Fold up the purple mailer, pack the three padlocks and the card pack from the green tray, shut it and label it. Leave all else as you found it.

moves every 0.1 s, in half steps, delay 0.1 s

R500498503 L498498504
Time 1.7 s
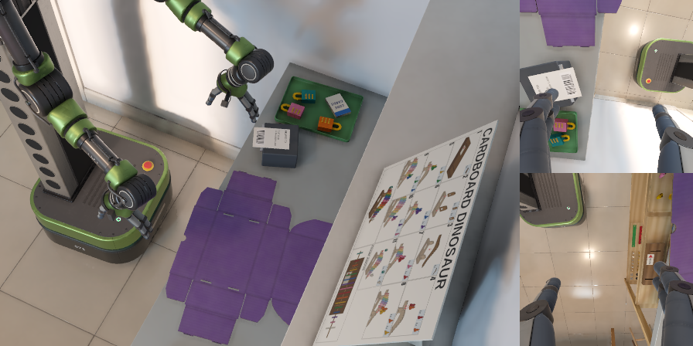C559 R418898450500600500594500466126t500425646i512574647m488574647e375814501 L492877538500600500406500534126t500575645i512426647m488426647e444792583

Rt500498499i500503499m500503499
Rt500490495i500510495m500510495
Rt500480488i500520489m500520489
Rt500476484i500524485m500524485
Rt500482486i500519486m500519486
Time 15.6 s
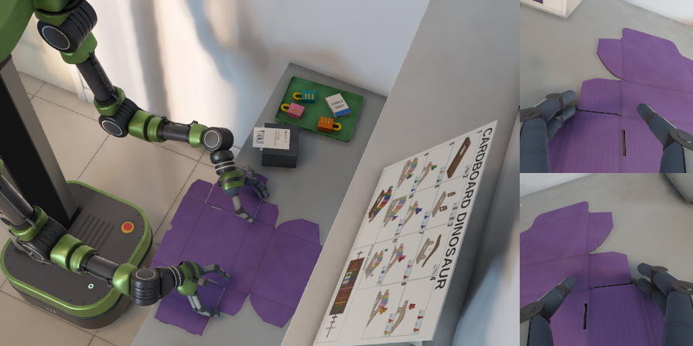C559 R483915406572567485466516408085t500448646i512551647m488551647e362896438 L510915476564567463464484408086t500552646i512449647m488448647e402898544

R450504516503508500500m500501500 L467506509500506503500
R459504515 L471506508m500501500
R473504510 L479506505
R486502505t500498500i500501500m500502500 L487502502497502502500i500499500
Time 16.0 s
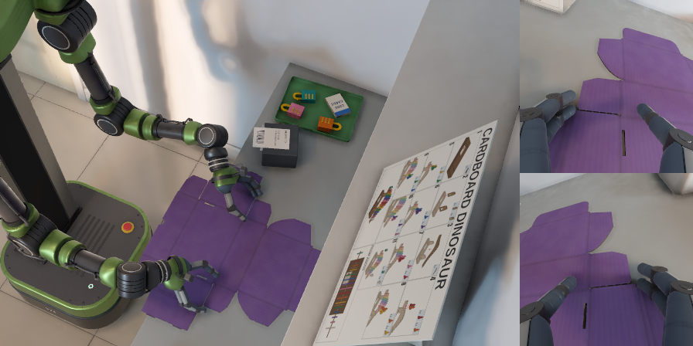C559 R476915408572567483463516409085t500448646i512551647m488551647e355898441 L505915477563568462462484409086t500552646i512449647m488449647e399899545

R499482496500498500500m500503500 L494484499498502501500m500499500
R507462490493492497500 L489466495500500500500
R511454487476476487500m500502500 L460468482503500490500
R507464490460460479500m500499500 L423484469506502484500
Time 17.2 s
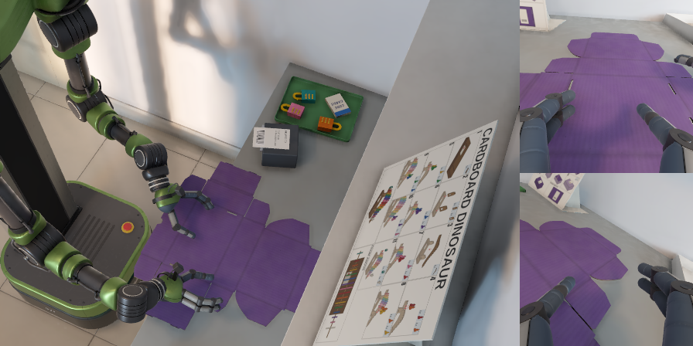C559 R482903404594532510526453416088t500447646i512552647m488552647e364895433 L467914461578552465457504410086t500552646i512449647m488448647e375900559

R513480491445442471500 L429504472505502487500
R515478490445442471500 L465502486
R515478490445444471500
R515478490445444471500
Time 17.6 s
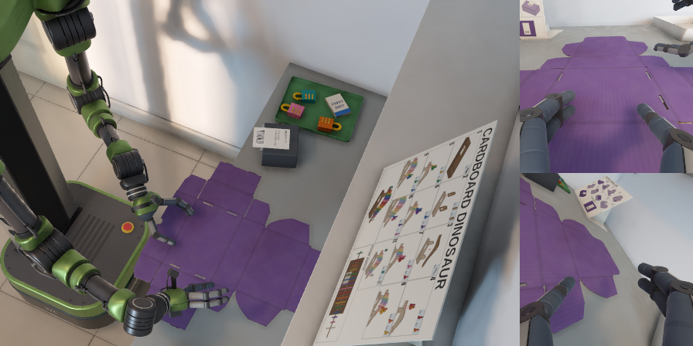C559 R484900402591523535539423450088t500447646i512552647m488552647e371890426 L455914456582547466457510410086t500552646i512449647m488448647e374899565

R513478491445442471500
R514478492446442472500
R514480492446442472500
R514482492445444471500
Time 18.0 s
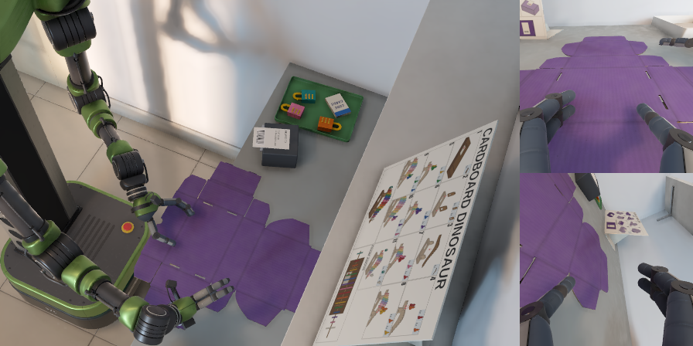C559 R487896401578524558533406493088t500447646i512552647m488552647e380884419 L455914456581547466457510410086t500552646i512449647m488448647e374899565

R513486493445444471500
R511492495452446471500
R511506495471454469500
R511520495492462469500
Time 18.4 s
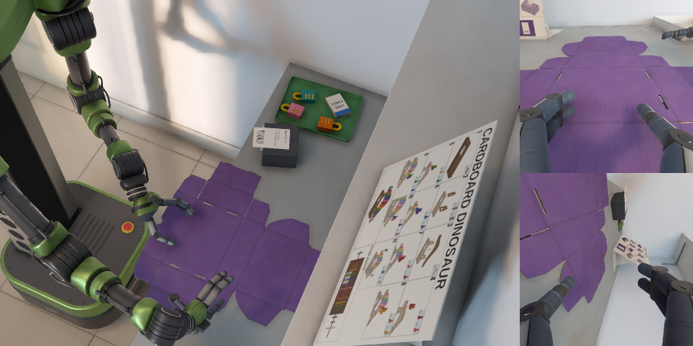C559 R489894400560532574511406532088t500447646i512552647m488552647e388877414 L455914456581547466457510410086t500552646i512449647m488448647e374899565

R507536495505466469500
R505542497511468470500
R502530499508480480500
hold
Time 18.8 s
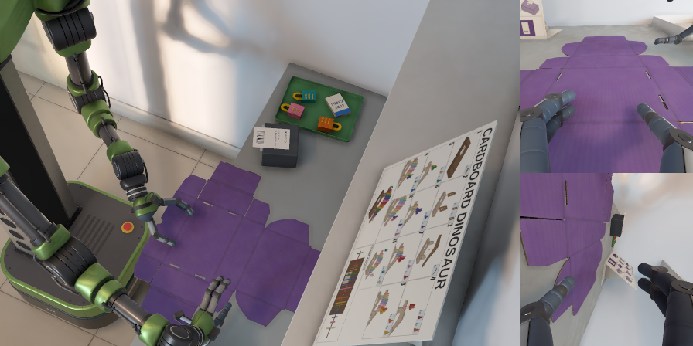C559 R490901399547519586486405529088t500447646i512552647m488552647e392870409 L455914456581547466457510410086t500552646i512449647m488448647e374899565

hold
R497498502499500498500
hold
hold
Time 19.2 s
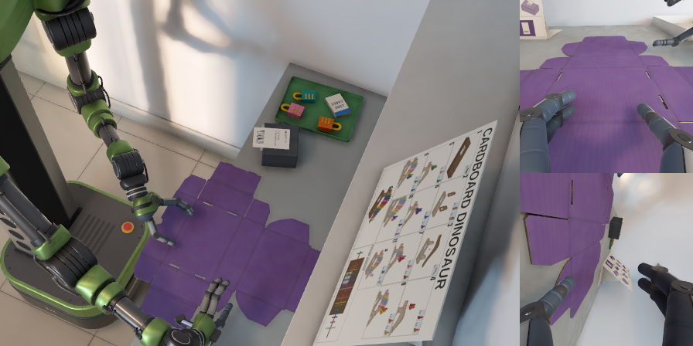C559 R490902399546518587483406528088t500447646i512552647m488552647e393869408 L455914456581547466457510411086t500552646i512449647m488448647e374899565

hold
hold
hold
R498496504
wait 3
R501500504 L501514504
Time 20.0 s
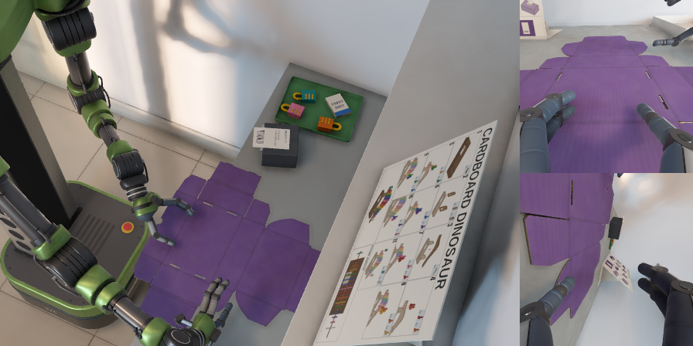C559 R490901399546518587483406528088t500447646i512552647m488552647e393869408 L455914456581547466457510410086t500552646i512449647m488448647e374899565

R502504506 L502528506
R503506508 L502530506
R503506508 L501520504
R503504508 L498514504
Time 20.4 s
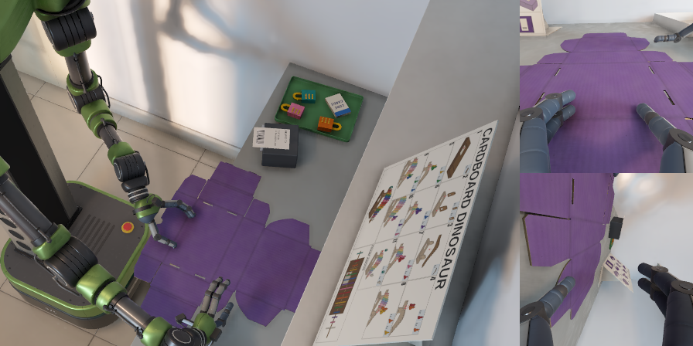C559 R491902400546518587483406528088t500447646i512552647m488552647e393869408 L456918457581547466457510410086t500552646i512449647m488448647e374899566

R504504509 L498516504
R507506524 L498514501
R510506542
R512504555
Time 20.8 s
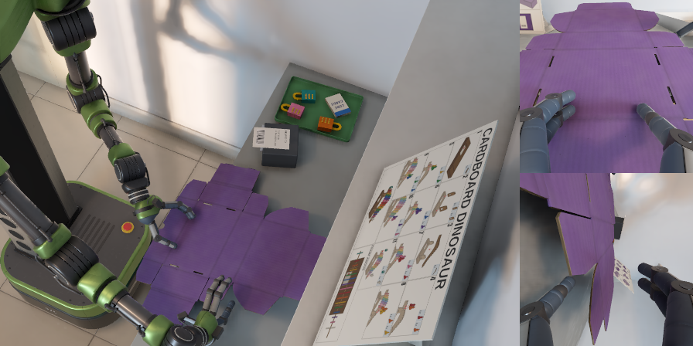C559 R492904402546518587483406528088t500447646i512552647m488552647e394869409 L456920457581547466457509410087t500552646i512449647m488448647e374899566

R514504557
R514504557
R511504553502498499500t500496500i500504500m500504500 L500500503
R502498533507486495500 L507488500500502497500t500501500
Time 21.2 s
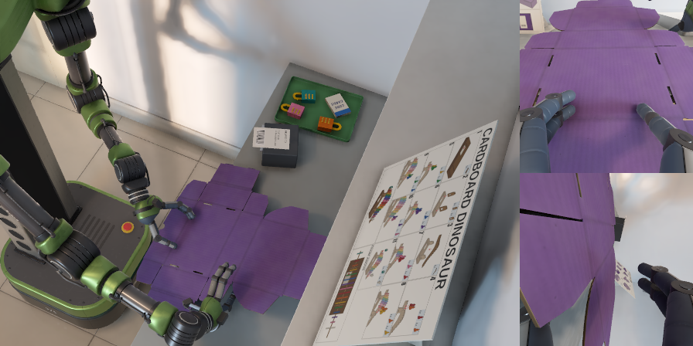C559 R495905412546518587483406528089t500447646i512552647m488552647e393873415 L456920457581547466457509410086t500552646i512449647m488448647e374899566

R493490510512474489500m500503500 L518474494500502493500t500501499
R488486494514468485500 L536472484494500485500
R486488490516468484500 L550480477490500475500
R488488494512474486500t500500499 L556490475488500469500
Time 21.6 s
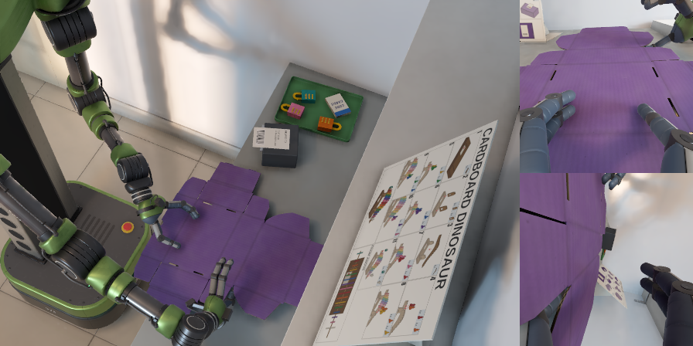C559 R494904415533509594473405518096t500443646i512556647m488556647e398867412 L460917455584541464457510410087t500553645i512449647m488448647e374899564

R490490497 L555496478488500469500t500500501
R494494502 L546504485490500475500
Rt500501500 L525514494
L509520499t500499500
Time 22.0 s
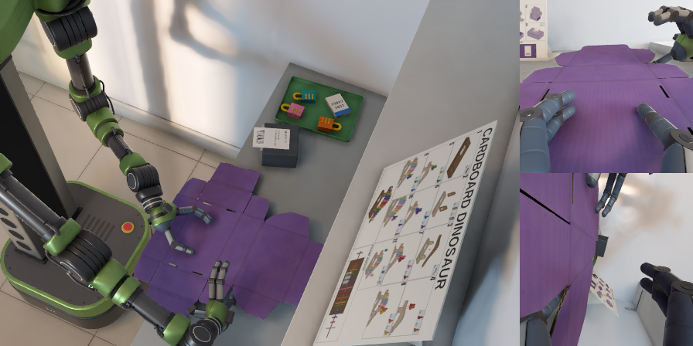C559 R492902414525503597467406511096t500442645i512556647m488556647e404856407 L470916451589524462458511410088t500553646i512449647m488448647e377900559

L501526502499500498500
R494494502502498499500t500498501i500503500m500503500 L500528503
R490484500508496497500 L500526503
R486474500511494495500t500497501i500506500m500506500
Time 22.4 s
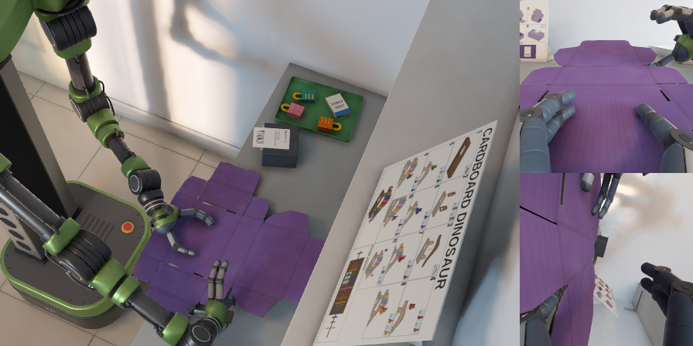C559 R492902414524503597467406511102t500438645i512557647m488557647e404855407 L470918451590521461458510410087t500553645i512449647m488448647e377900559

R483468500512494496500
R481466501510492497500t500498501i500507500m500507500 Lm500501500
R480466502512492499500 L498518504
R481466504510492500500t500497502i500507500m500507500
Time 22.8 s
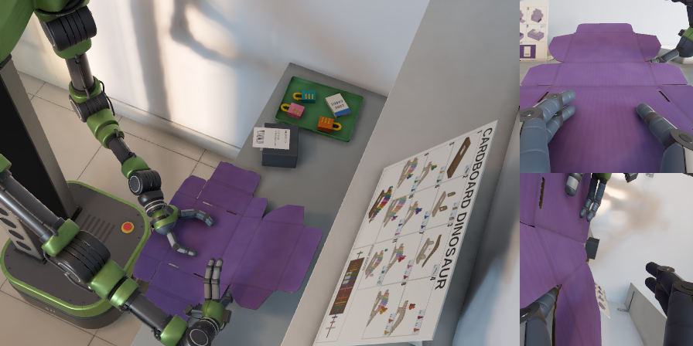C559 R489897413520495598464407503118t500429644i512564647m488564647e404855406 L470919451590521461458510410087t500552645i512449647m488448647e377900558

R479468505510494503500m500505500
R477468506510494503500t500498502i500507500m500507500 Lm500502500
R475470506510494500500m500505500
R473472507510496497500t500498499i500508497m500508497 Lt500501500
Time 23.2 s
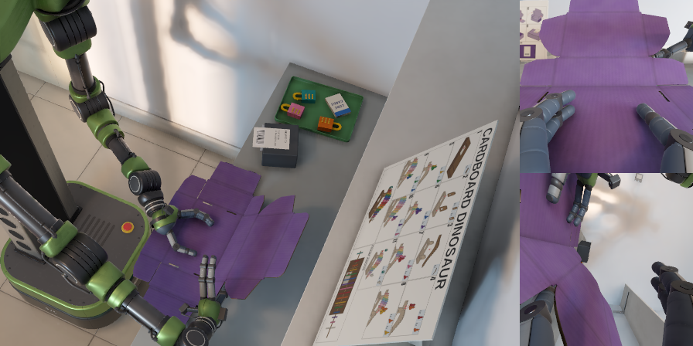C559 R485892413517490598465406497126t500421644i512573647m488573647e402858406 L470919451590521461458510410087t500552645i512449647m488448647e377900558

R473474510512498496500
R471476511513498498500t500499498i500507496m500506496
R471478511513498498500t500499498i500506496m500506496
R471480511512498496500t500500499i500505497m500505497 Lm500502500
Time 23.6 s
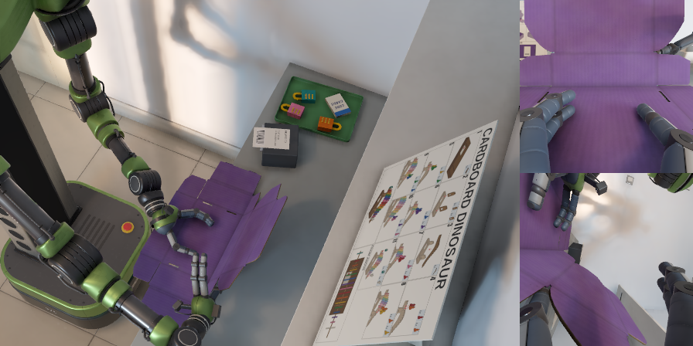C559 R481887414515484598464407490126t500415640i512580643m488579643e397865408 L470919451590521461458510410087t500553645i512449647m488448647e377900558

R468482511511498495500t500497497i500507495m500507495
R467484512509500496500t500496497i500508495m500508495 Lm500503500
R467486512509500496500t500496496i500508494m500508494
R463488514508500494500t500498497i500506495m500507495
